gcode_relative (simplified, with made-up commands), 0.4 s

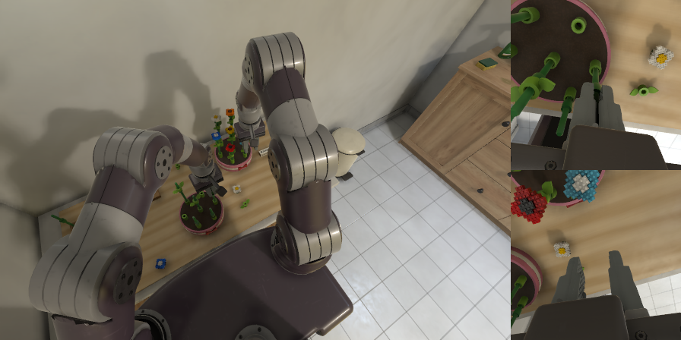R 451 -284 211, 0 0 -100, -18 -98 0, 28. L 391 -88 155, 0 0 -100, 0 -100 0, 7. Base. Camera 2 -37 885, 45 -27 -85, -51 -86 0

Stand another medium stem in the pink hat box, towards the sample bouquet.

T2 G91 G1 X-0.3 Y1.0 Z-0.1 A0.0 B0.0 C0.0 S19.7
